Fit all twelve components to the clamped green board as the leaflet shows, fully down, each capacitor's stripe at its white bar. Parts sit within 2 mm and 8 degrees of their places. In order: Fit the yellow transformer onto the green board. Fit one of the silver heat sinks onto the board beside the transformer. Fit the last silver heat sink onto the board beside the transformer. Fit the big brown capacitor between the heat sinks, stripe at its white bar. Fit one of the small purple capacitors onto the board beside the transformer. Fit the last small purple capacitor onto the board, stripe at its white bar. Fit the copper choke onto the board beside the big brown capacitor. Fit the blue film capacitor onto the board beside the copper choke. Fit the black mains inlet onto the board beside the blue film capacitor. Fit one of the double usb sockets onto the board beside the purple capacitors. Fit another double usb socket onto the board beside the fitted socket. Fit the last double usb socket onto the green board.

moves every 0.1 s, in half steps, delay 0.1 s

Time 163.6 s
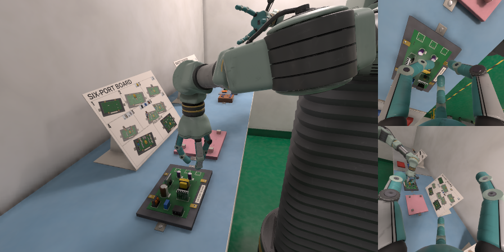C524 R562495495421507439439506579142t500418647i571541647m429541647e636555536 L500585378500600500577500564032t500524647i521488646m479488646e536508318

L561496641500554500500
L559500639500554500500
L557504632500554500500
L545514607500548500500
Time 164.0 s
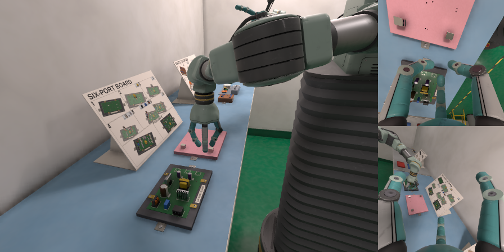C524 R562495495421507439439506579142t500418647i571541647m429541647e636555536 L508585399500600500592500539032t500524647i521488646m479488646e528508332

L535520579500540498500
L521518545502526498500
hold
L505502507502506500500
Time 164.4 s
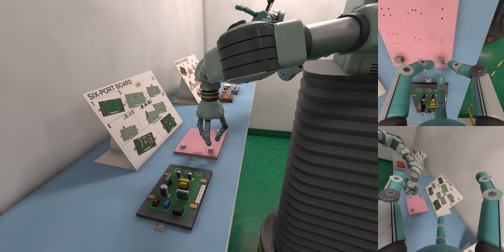C524 R562495495421507439439506579142t500418647i571541647m429541647e636554536 L513588412500600500598500520032t500524647i521488646m479488646e524510344

hold
hold
hold
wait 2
L503498496
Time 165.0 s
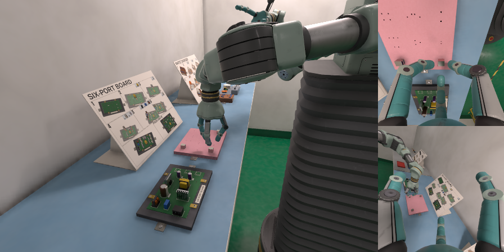C524 R562495495421507439439506579142t500418647i571541647m429541647e636555536 L513588412500600500598500518032t500524647i521488646m479488646e524510345

hold
hold
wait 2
L500518498t500498500i498501500m501501500
L502538498t500495498i494503498m505503498
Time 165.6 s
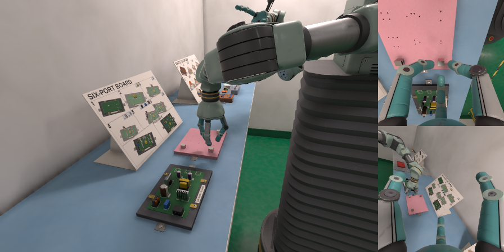C524 R562495495421507439439506579142t500418647i571541647m429541647e636555536 L514588412500600500598500518032t500524647i521488646m479488646e524510345

L502550498t500499500i499501500m501501500
L502546498t500496498i495503498m505503498
L502530498t500501500i500500501m499500500
L502516498t500497499i496502499m504502499
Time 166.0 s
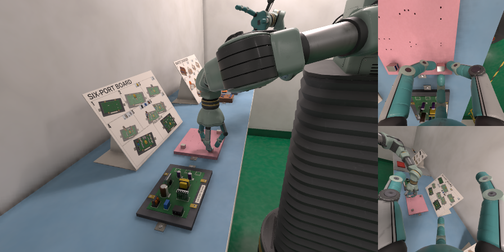C524 R562495495421507439439506579142t500418647i571541647m429541647e636555536 L514595412500600500598500518024t500520645i517490645m483490645e524514346

Lt500496499i494503498m505503498
hold
Lt500503502i504498502m497498502
Li506497502m495497503
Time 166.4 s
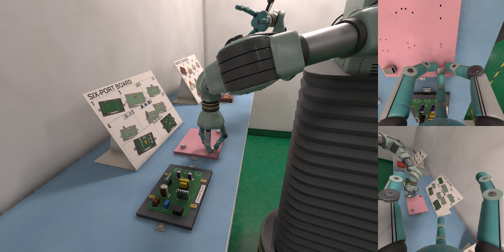C524 R562495495421507439439506579142t500418647i571541647m429541647e636555536 L514597412500600500598500518017t500518645i513492645m486492644e524515346

Lt500503501i503499501m497498502
Lt500497499i495503498m504502499
Lt500494498i492505497m507504497
Lt500496501i497501501m504502501
